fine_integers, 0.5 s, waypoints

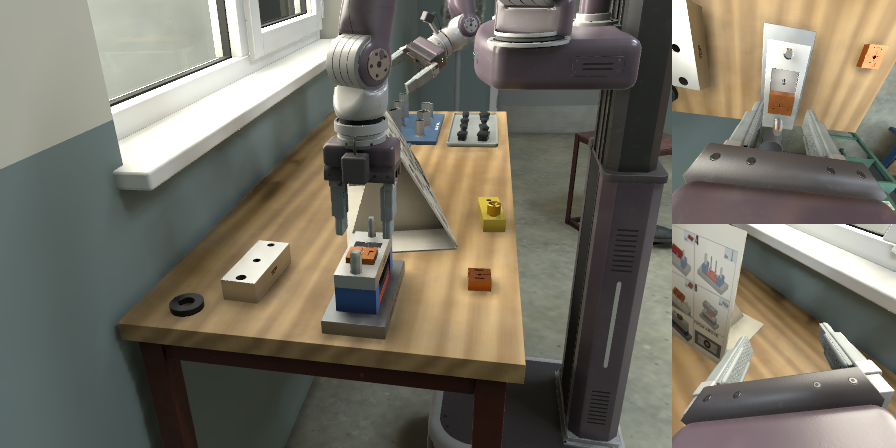R 349 -223 201, 68 59 -44, 73 -62 30, 94. L 273 508 133, 0 0 -100, -100 3 0, 56. Base. Camera 104 1225 471, 26 -87 -41, -96 -26 -6
34878,-22260,20071,-21707,-12571,-15377,9400,27340,50815,13318,-21896,22468,-29,5581,0,0,0

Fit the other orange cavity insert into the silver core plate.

34814,-22278,20086,-21698,-12576,-15396,9400,20298,48691,13553,-15812,27645,-400,6579,-2,-14,-1
